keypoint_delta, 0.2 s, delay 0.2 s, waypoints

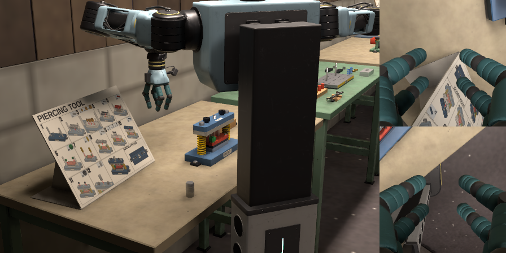R 293 368 1785, 0 100 0, 94 0 33, 34, tips 19 -25 131, 19 25 131, -19 25 131, -19 -25 131. L -119 476 1770, 0 100 -1, 63 -1 -77, 34, tips 18 25 131, 19 -25 131, -19 -25 131, -19 25 131. Base. Camera 665, 0 30 95, 100 1 0

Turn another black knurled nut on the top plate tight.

R500498495496500499504500504t500500500i500500500m500500500r500500500 L500498495498500505503500497t500500500i500501500m500501499r500499500 B439483615
